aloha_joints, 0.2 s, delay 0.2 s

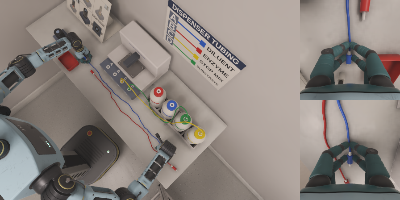R joints 23 53 -30 75 60 -79 19, 465 -432 15, 2 5 -100, 97 -26 0, 0, tips 19 -8 132, 19 6 132, -19 12 130, -19 -13 130. L joints 47 34 -48 52 58 -81 1, 547 342 16, -3 -6 -100, -99 11 3, 0, tips 18 5 131, 19 -7 132, -19 -16 130, -19 10 131. Torso joints 769. Base. Camera 393 -377 1197, 19 17 -97, 67 -74 1
[0.819, 0.594, -0.830, 0.903, 1.006, -1.409, 0.020, 0.00, 0.018, 0.005, 0.131, 0.019, -0.007, 0.132, -0.019, -0.016, 0.130, -0.019, 0.010, 0.131, 0.404, 0.917, -0.525, 1.302, 1.052, -1.372, 0.335, 0.00, 0.019, -0.008, 0.132, 0.019, 0.006, 0.132, -0.019, 0.012, 0.130, -0.019, -0.013, 0.130, 0.769, 0.000, 0.000, 0.000]

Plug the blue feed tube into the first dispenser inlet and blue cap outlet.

[0.796, 0.690, -0.773, 1.138, 1.057, -1.519, 0.132, 0.00, 0.018, -0.022, 0.114, 0.019, 0.032, 0.102, -0.019, 0.021, 0.107, -0.019, -0.026, 0.105, 0.402, 0.988, -0.468, 1.450, 1.108, -1.460, 0.415, 0.00, 0.019, 0.020, 0.114, 0.019, -0.033, 0.102, -0.019, -0.024, 0.106, -0.019, 0.023, 0.106, 0.769, 0.000, 0.000, 0.000]
